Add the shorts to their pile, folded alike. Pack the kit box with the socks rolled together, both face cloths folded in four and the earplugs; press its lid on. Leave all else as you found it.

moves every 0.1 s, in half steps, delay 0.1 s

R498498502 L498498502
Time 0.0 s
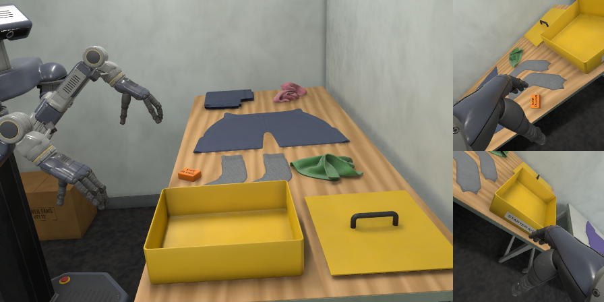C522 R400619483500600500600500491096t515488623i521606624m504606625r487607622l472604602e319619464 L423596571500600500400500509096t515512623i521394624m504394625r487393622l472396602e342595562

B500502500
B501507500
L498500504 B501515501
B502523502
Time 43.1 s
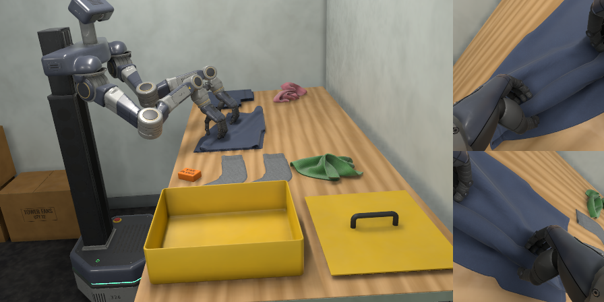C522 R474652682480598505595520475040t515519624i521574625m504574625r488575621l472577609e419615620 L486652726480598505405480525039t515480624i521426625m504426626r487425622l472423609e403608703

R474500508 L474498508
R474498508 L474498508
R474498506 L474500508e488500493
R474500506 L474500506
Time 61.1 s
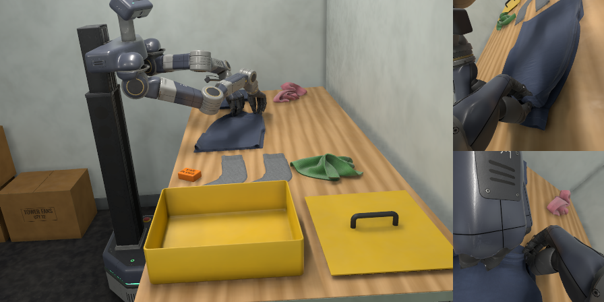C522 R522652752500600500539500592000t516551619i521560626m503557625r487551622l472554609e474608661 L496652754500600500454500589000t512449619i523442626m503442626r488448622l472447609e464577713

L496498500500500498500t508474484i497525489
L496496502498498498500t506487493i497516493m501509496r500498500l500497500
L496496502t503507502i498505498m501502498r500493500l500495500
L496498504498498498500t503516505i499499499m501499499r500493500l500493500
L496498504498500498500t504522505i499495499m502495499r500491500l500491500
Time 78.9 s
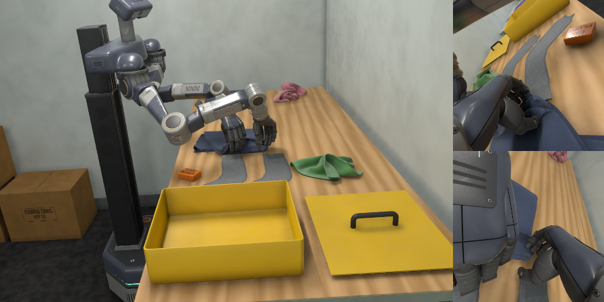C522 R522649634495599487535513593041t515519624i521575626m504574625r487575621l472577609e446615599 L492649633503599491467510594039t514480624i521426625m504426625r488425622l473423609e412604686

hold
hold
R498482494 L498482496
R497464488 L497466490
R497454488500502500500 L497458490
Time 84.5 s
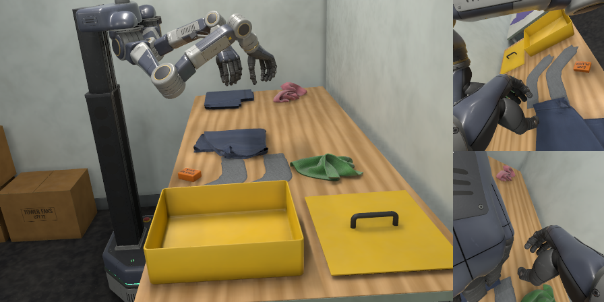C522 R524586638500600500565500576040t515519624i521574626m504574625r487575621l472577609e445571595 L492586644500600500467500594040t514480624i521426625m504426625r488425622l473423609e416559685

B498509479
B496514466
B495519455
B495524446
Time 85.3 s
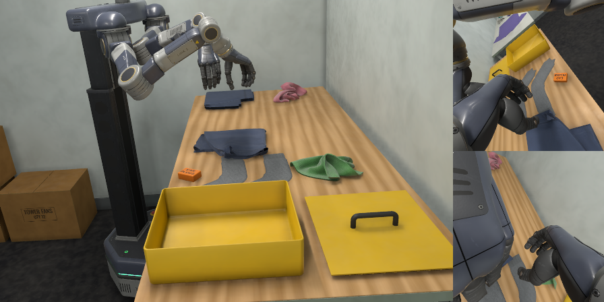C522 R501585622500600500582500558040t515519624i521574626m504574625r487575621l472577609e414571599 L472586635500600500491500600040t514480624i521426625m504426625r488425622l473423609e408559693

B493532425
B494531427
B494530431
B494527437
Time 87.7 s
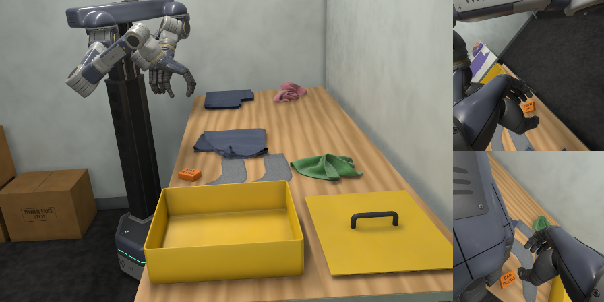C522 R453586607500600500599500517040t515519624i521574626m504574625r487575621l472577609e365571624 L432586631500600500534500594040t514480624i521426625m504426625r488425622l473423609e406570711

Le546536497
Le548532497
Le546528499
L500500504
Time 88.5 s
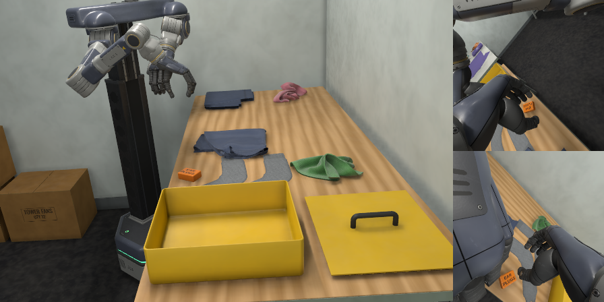C522 R452586607500600500599500517040t515519624i521574626m504574625r487575621l472577609e365571624 L432586631500600500534500594040t514480624i521426625m504426625r488425622l473423609e419581711

L510498503
L524500501498498498500e522504497
L538504500496498496500e534510498
L552506501496498496500e542512498
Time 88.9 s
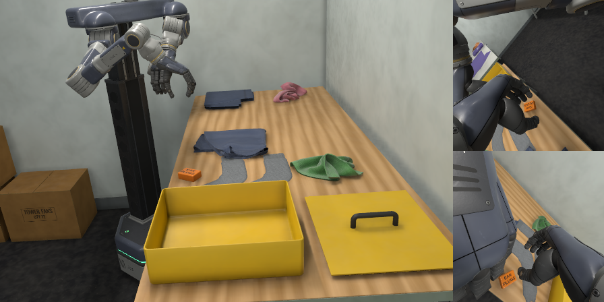C522 R452586607500600500599500517040t515519624i521574626m504574625r487575621l472577609e365571624 L434586631501600500534500594040t514480624i521426625m504426625r488425622l473423609e421581710

L566506504496496496500e550512497
L579510507496496494500e558516501
L589512509496496492500e566518506
L597518514496496492500e573520512
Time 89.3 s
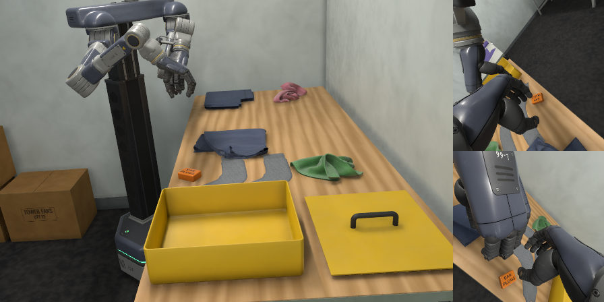C522 R453586607500600500599500517040t515519624i521574626m504574625r487575621l472577609e365571624 L449588631504600497532502595040t514480624i521426625m504426625r488425622l473423609e431584710

L603522522496496492500e577522518
L608524532496496492500e582524525
L612528540498496494500e582524533
L611534546500496496500e583524541
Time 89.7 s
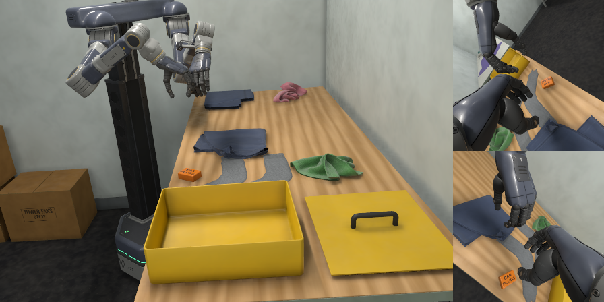C522 R453586607500600500599500517040t515519624i521574626m504574625r487575621l472577609e364571624 L471593635511599494529503596040t514480624i521426625m504426625r488425622l473423609e448590715

L607540554500496496500e579526549
L604544562e573526558
L596546571500498498500e568524564
L589546575500496500500e560524569
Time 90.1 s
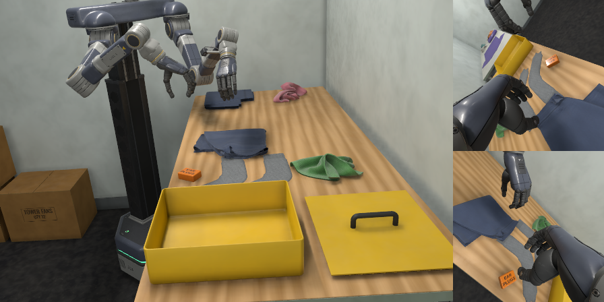C522 R453586607500600500599500517040t515519624i521574626m504574625r487575621l472577609e364571624 L496601646514599494527502596040t514480624i521426625m504426625r488425622l473423609e465596726

L579548580500496504500e552522571
L569550582500498506500e544520572
L559550581500498506500e534520572
L547546579500496506500e526518571
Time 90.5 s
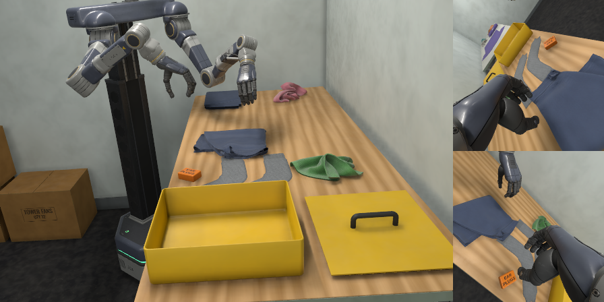C522 R453586607500600500599500517040t515519624i521574626m504574625r487575621l472577609e364571624 L513612663512599495524502597040t514480624i521426625m504426625r488425622l473423609e476601742

L538542576498496508500e518516567
L530540570497496510500e512514561
L522536565497498510500e507512556
L515530557496498508500e503510548
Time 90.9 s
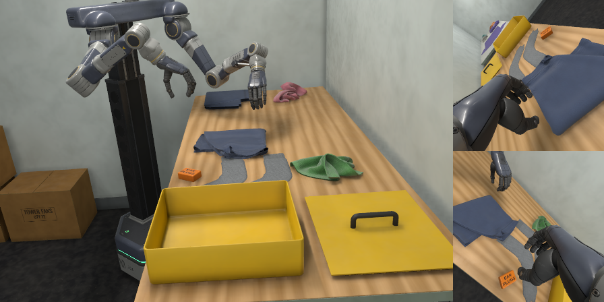C522 R453585607500600500599500517040t515519624i521574626m504574625r487575621l472577609e364571624 L522622680506600494521505598040t514480624i521426625m504426625r488425622l473423609e480605757

L509526548496496506500e500510540
L506522540496496506500e500508534
L504516532498498506500e500504526
L501510524498498504500e499502518
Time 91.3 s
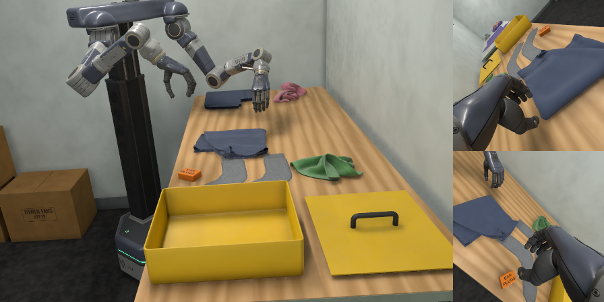C522 R453586607500600500599500517040t515519624i521574626m504574625r487575621l472577609e364571624 L524629690500600491519509598040t514480624i521426625m504426625r488425622l473423609e479608767

L499508516e499500510
L498504508500500502500e500500504
L498500504
hold
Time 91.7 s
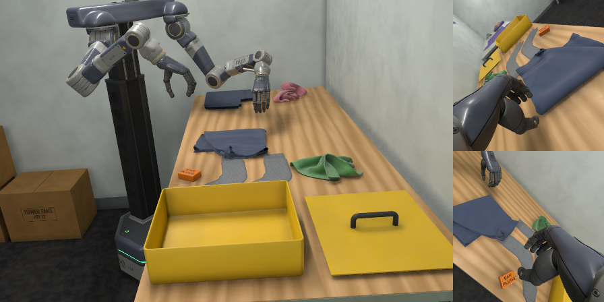C522 R453586607500600500599500517040t515519624i521574626m504574625r487575621l472577609e364571624 L524631693498599490518510598040t514480624i521426625m504426625r488425622l473423609e479608770

L500498502
hold
R499502510500506500500 Lt501501500i500499500m500499500r500499500l500499500
R497512524500514500500 L498498502498500500500
R496518536500522500500 Lt500502500i500498500m500498500r500498500l500498500
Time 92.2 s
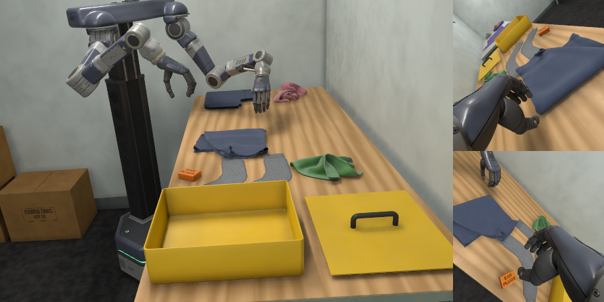C522 R453586608500600500599500515040t515519624i521574626m504574625r487575621l472577609e364572624 L525631694498600490518510598040t515480624i521426625m504425625r488425622l473423609e479608770

R496520540500526500500 Lt500502500
R498522542500526500500 Lt500502500i500498500m500498500r500498500l500498500
R499524544500526500500 L500500500t500502500
R499526548500528500500
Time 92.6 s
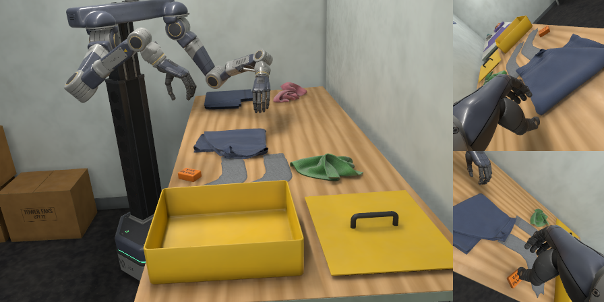C522 R452590616500600500600500497040t515519624i521574626m504574625r487575621l472577609e360577627 L524630694498599489518511598044t515482624i521423625m504423625r488423622l472421609e479609770

R501526550498530500500
R503526552500530500500e499520510
R503528556500532500500
R503528558500532500500
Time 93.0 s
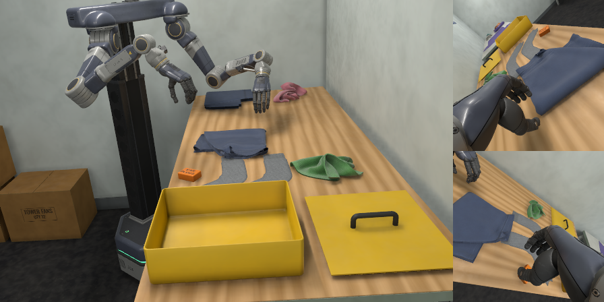C522 R452597626500600500597500475040t515519624i521574626m504574625r487575621l472577609e359583630 L525631693498599489518511598046t515484624i521423625m504423625r488422622l472420609e479608770

R503530560500532500500
R504532562500534500500
R504532564500534500500
R506530564500532500500r500501500
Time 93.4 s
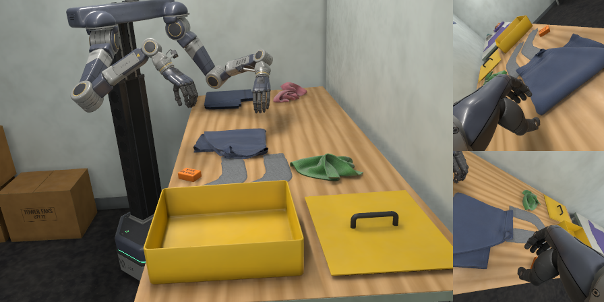C522 R453603639500600500587500451040t515519624i521574626m504574625r487575621l472577609e363589633 L525631693498599489518511598046t515484624i521423625m504423625r488422622l472420609e479608770

R506532564498532500500e549518513
R508532566498532498500t500499500i500501499m500501500l500501500e555516515
R512532567496530498500
R514532569496528498500i500502500m500501500r500501500
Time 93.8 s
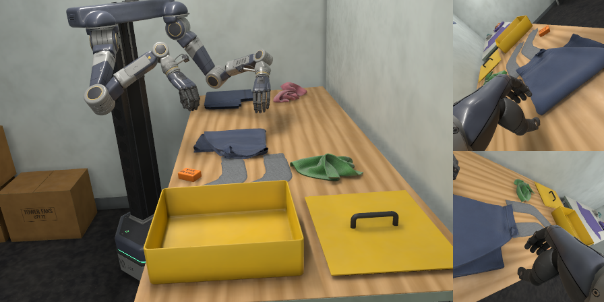C522 R455611653501600499573498432040t515519624i521574625m504574625r487575621l472577609e373593636 L525630693498599489518511598046t515484624i521423625m504423625r488422622l472420609e479608770

R518532569496528496500
R520532567496528496500t500499500m500501500l500501500
R522532567498526498500e573514542
R522528563498522498500t500499500m500501500r500501500l500501500e581474511
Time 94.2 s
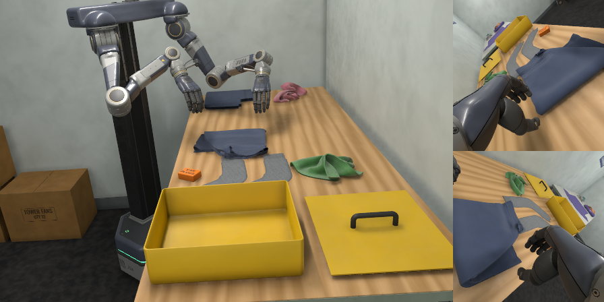C522 R459618668502600495556494418042t515518624i521576625m504575625r487576621l472578609e389598644 L525631693498599489518511598046t515484624i521423625m504423625r488422622l472420609e479608770

R517522549498518498500e587424479
R514518537498516498500e579418479
R514518537500516500500t500499500i500501500m500501500l500501500e572434502
R517520547500518498500e578442524
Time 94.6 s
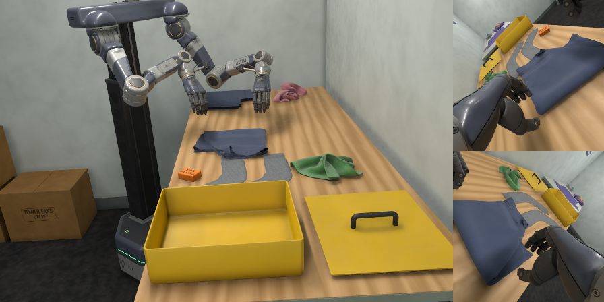C522 R463624679503600492544492410044t515518624i521576625m504576625r487577621l472579609e407587644 L525631693498599489518511598046t515484624i521423625m504423625r488422622l472420609e479608770

R521524557498520498500r500501500e581450543
R523526559498522498500e571468558
R519522551498520498500e555480557
R510512529e528490532
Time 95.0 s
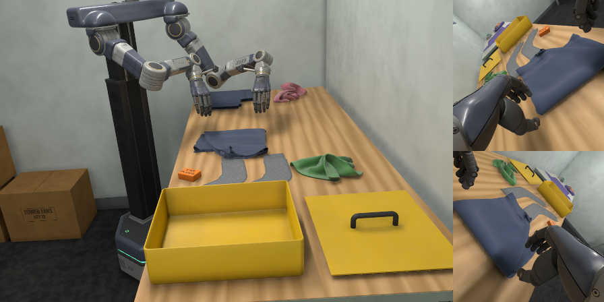C522 R468629691502599490529490405045t515517624i521577625m504577625r487578621l472579610e423577653 L525631694498599489518511598046t515484624i521423625m504423625r488422622l472420609e479608770

R500502508500502498500e506498508
L496498498500500498500
hold
hold
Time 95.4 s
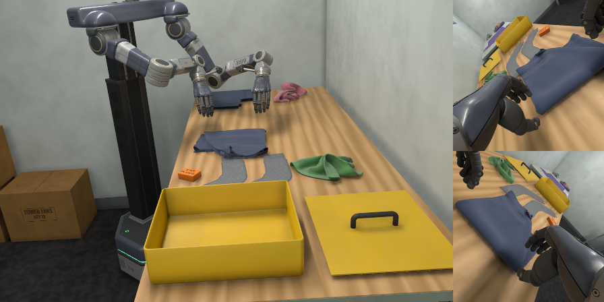C522 R469631694503599489525489404045t515517624i521577625m504577625r487578621l472579610e427576657 L525631694498599489518511598046t515484624i521423625m504423625r488422622l472420609e479609770

hold
hold
L496498500
R496500498 L494498498
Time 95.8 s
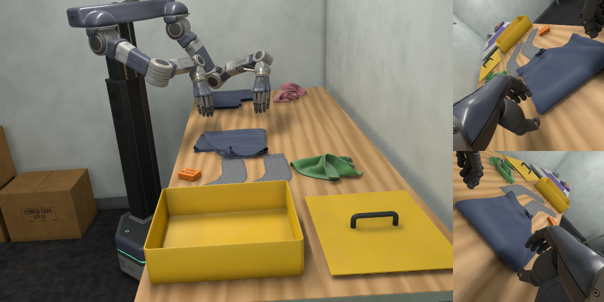C522 R470631694503599489525489404045t515517624i521577625m504577625r487578621l472579610e427576657 L525631694498599489518511598046t515484624i521423625m504423625r488422622l472420609e479609770

hold
hold
R498502498 L498500500
R500514496498500500500e504492500 L496514496498500500500
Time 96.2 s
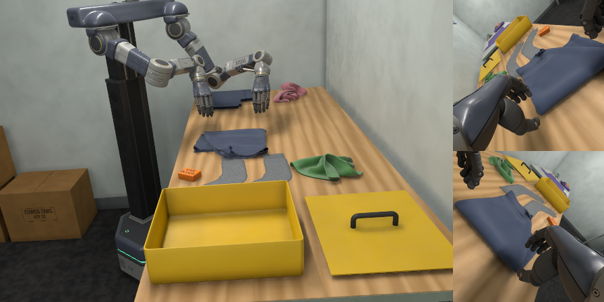C522 R469631694503599489525489404045t515517624i521577625m504577625r487578621l472579610e427576657 L524631693498599489518511598046t515484624i521423625m504423625r488422622l472420609e478609770

R500528494496500500500e508486504 L493528490496500500500
R502536492494500498500e506494506 L491536486494500502500
R503540490494500498500e500508506 L491540486492500500500
R501542490494500498500e498514508 L491542486492500500500
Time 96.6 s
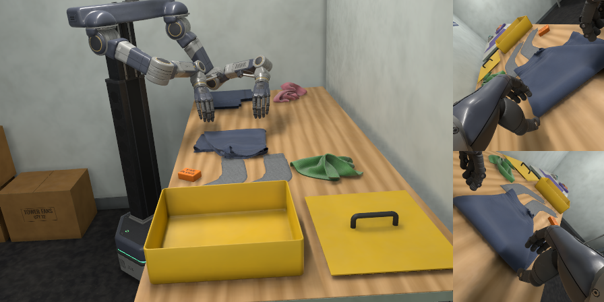C522 R470637692503599486525486404045t515517624i521577625m504577625r487578621l472579610e428574658 L523637691497599486518514597046t515484624i521423625m504423625r488422622l472420609e476610770

R501540490494500496500 L491540486494500500500
R502538492494500496500 L491536486494500500500
R502532492 L493532488494500500500
R500518496498500500500 L496518494
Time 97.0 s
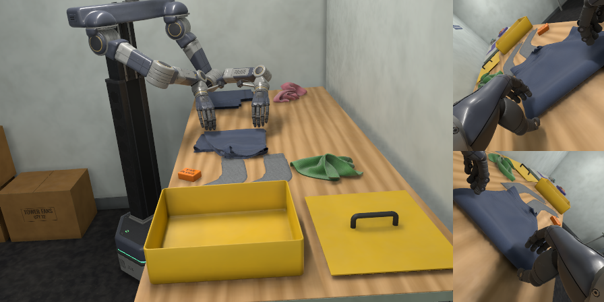C522 R471646690505598482525481405045t515517624i521577625m504577625r487578621l472579610e428578660 L522646688497598481518519596046t515484624i521423625m504423625r488422622l472420609e473612770

hold
hold
hold
R498506500 L498506500
R498514498 L498514500
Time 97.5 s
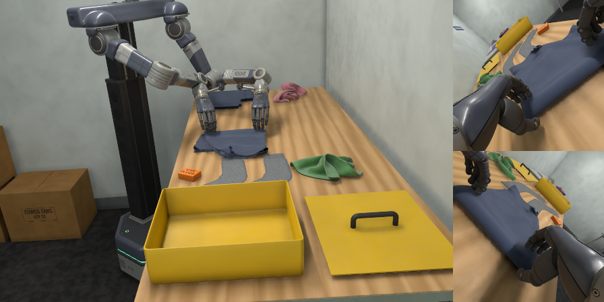C522 R471648690505598481525481405045t515517624i521577625m504577625r487578621l472579610e427579661 L522648687497598480518520596046t515484624i521423625m504423625r488422622l472420609e472612769

R498518500 L496518500
R496518500 L498516500
R496516500 L498516500
R498516500 L498514500
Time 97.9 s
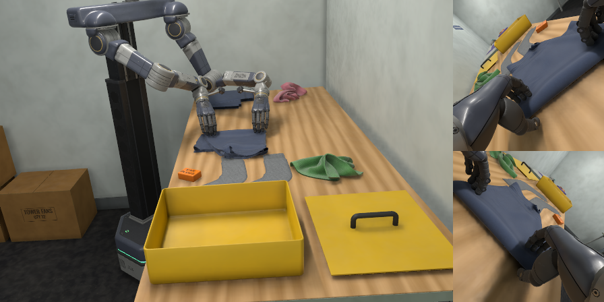C522 R471652690504598481525481405045t515517624i521577625m504577625r487578621l472579610e427581662 L522652688497598480518520596046t515484624i521423625m504423625r488422622l472420609e472613769

L498508500
hold
hold
R498504496496500498500t501499500r500497500l500497500e506496506 L498504498496500502500t500499500r500503500l500503500
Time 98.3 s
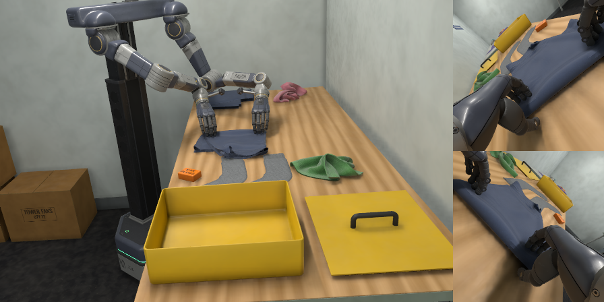C522 R471653690505598481525481405044t514518624i521577625m504577625r487578621l472579610e427582662 L522653688497598480518520596046t515483624i521423625m504423625r488422622l472420609e472612769

R500504496492500496500t501505500i500497500m500499500r500494500l500494500 L498504498492500502500t500494500i500503500m500502500r500506500l500506500
R500504496490500499500t502514498i500493499m500497499 L496504496492500500500t501485498i500507499m500504499
R500504494t502516498i500492499m500496499 L496504496494500500500t501484497i500508499m500504499
R498504494494500498500t502520495i500489498m500493499r500497500l500498500 L496502494494500502500t501480495i499511498m500507499r500503500l500503500
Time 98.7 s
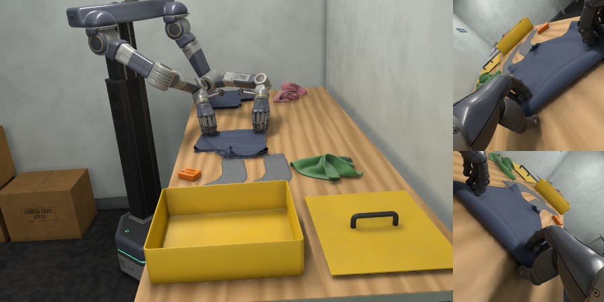C522 R472653689506597477525476406033t515526623i521573625m504575625r487572621l472574610e428581664 L522653687496597476518524595033t516474623i521427625m504425625r488428622l472426609e471613769

R498500496494500498500t501518495i500488498m500493499r500496500l500497500 L496498496494500502500i499509498m500506499r500504500l500504500
R498498498494500498500t501514496i499489498m500493499r500495500l500495500 L496498498494500500500t501485496i500511498m500507499r500504500l500505500
R498498498494500498500t501510497i499491498m500493499r500495500l500494500 L498500498494500500500t501489497i500509498m500506499r500504500l500505500
R498500496496500498500i500491498r500495500l500495500 L498500498496500500500t501491497i500509498m500506499r500504500l500504500
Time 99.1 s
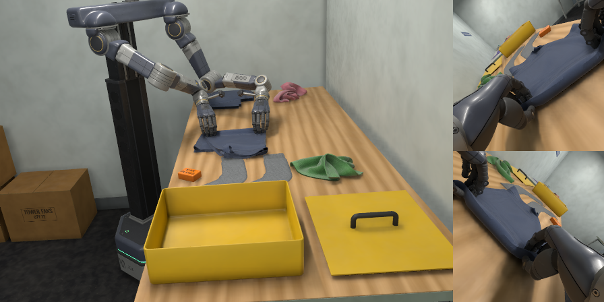C522 R472653688507596473524472407009t517542619i521564624m504568624r487568621l472570610e428582665 L522653686495596472517529594010t517459620i521435624m504433624r488432622l472431609e470613769

Rm500495500r500496500l500496500 L498500496498500500500t501492497i500509498r500504500l500504500
R498500496498500500500t500508498i500491498m500495500r500496500 L496500496i500510498m500504500r500504500l500503500
R498500496t500509497m500494499l500497500 L496498496t500491497m500504500l500503500
R500500494t500510496i499490497r500496500 L496498496t501490496i499511497m500504499r500503500
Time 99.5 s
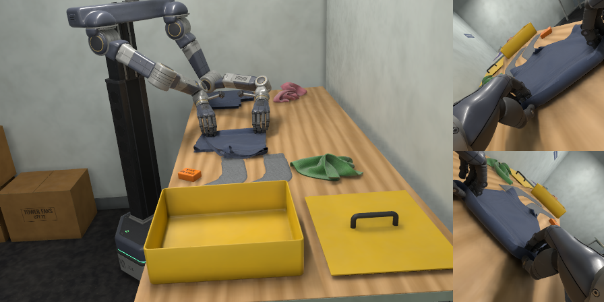C522 R472653687507595471524470408007t517542620i521563624m504565625r487564622l472565610e428582666 L522653685495595470517530594006t517458620i521436624m504437624r488437622l472435609e470613769

R500500494t500511496i499489497m500494498l500497500 L498500494t501489496i499511497m500505499r500503500l500502500
R498500494 L496500494i499512497l500502500
R498502494t500512495i500488496m501494498r500498499 L496500494t501488496r500502499
Rt500513495m501494498r500497499l501499500 L496502494t501487495i500512496m500505498r500502499l500502500
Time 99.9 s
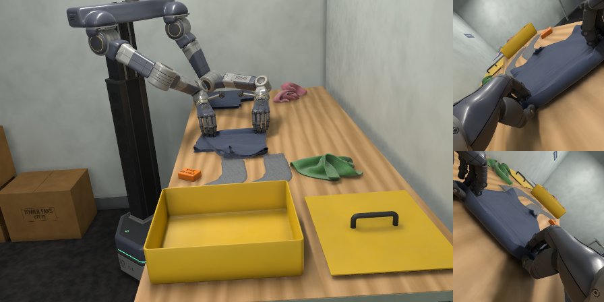C522 R472653686508595470524470408005t517542620i520563625m504564625r487561622l472562610e428581665 L522653684495595470517530594005t517458620i521437625m504438624r488439622l472438609e471613769

R500502494 Li500513496r500502500
R500502494m500494498 L496502494m501506498r500502500l501502500
R500502494t500513495i499487496l500499500
R498502494 Lt501486494r500502500
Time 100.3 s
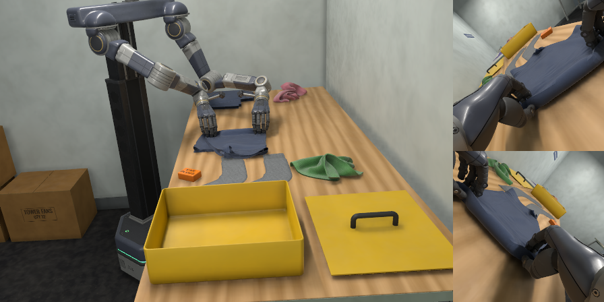C522 R473653686508595471524470408005t517543621i521563625m504563625r487560622l473561610e428581665 L521653684495595470517530594004t517458621i521438625m504439624r488441622l472440609e471613768

Rm500493498 Li499513496m500506498l500501500
Rr501498500
Rt500514495r501497500l500499500 L496504496t501485494
Rt500514494 Li499514496m500506498
Ri500486495 Lr500502499
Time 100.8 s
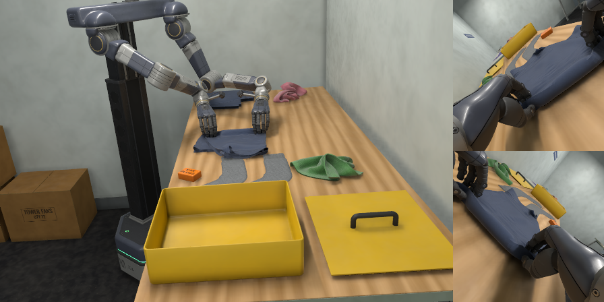C522 R473653686508595470524470408005t517543621i520563625m504562625r487559622l473560610e428581664 L521653683495595470517530594004t517458621i521438625m504439625r488442622l473441609e471613768

R498504496t500514494m501493497 Li500514495m500507497l500501500
Lt501484493i500514495
Lr500502500
Li499514495
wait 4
R498490496 L498492496500500500500
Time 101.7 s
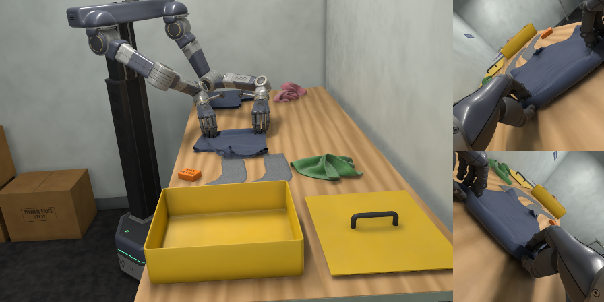C522 R473653685508595470524469408005t518543621i521563625m505563625r488559622l473559610e428581664 L521653683495595470517531594004t517458621i521438625m503440625r487444622l473442609e471613768

R498478494 L498478494
R498470494 L498470494
R498466494m500493497e505480488 L496464494
R498462492e503476484 L496462494m501506498
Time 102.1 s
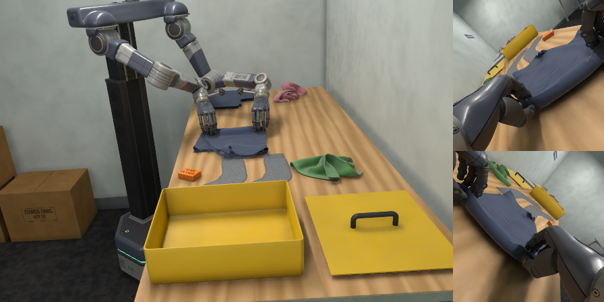C522 R473649684507595471524470408005t518543621i521563625m505562625r488559622l473559610e428580662 L521648682494595470517531594003t517458621i521439625m504440625r487444622l473442609e471613768

R497462490502502500500e499478480 L498462492504500498500
R497464488506502502500 L497462486506500498500l500501500
R497466484508500502500 L497464484506500500500t501483493
R497466482508500502500l500499500 L499466484508500500500i499515495
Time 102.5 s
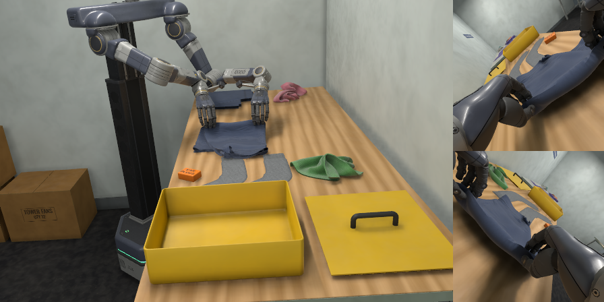C522 R473641682507596473524473407005t518543621i521563625m504562625r488559622l473559610e428575658 L521640680495596473517528595003t517458621i521439625m504441625r487444622l472443609e473612767

R497468482506500502500 L497468482508500498500
R499472482506500502500 L497470482506500498500r500502500
R497476484506500502500 L497474484506500500500m500507497l500501500
R498484492 L497484490t501482492
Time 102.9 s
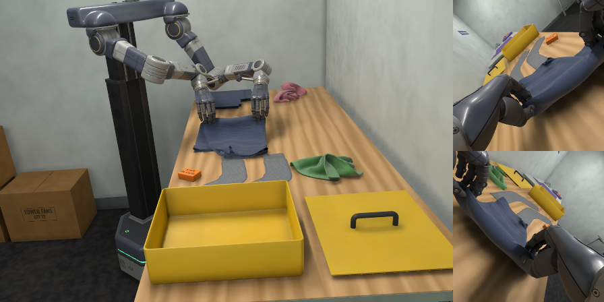C522 R473634678505598479524478406005t518542621i521563625m504562625r488558622l472558610e425571652 L521634676496597478518522596003t516458622i520439626m504441625r487444622l472443609e477609764

R498494498
hold
hold
hold
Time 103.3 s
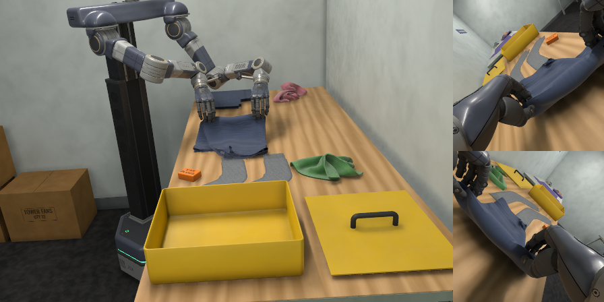C522 R472633678505598480524479405005t518542621i521563625m504562625r488558622l472558610e424570650 L521633675496598479518521596003t516458622i520439626m504441625r487445622l472444609e479608763

R497486490 L497484490
R497474478e493478480 L497472480
R496466472e489472475 L498466474
R494464472e487474475 L498464472
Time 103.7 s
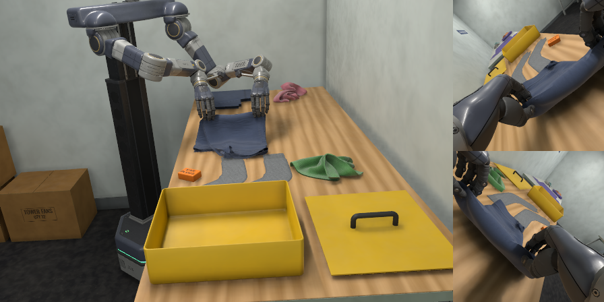C522 R472630674505598479524479405005t518542621i521562625m504562625r488558622l472558610e423568648 L521629672496598479518521596003t516458622i520439626m504441625r487445622l472444609e480606762

R494462474e491462477 L498462472
R496462474e495448478 L496460474
R496460474e495442480 L498458474
R496456474e491436479 L498456474
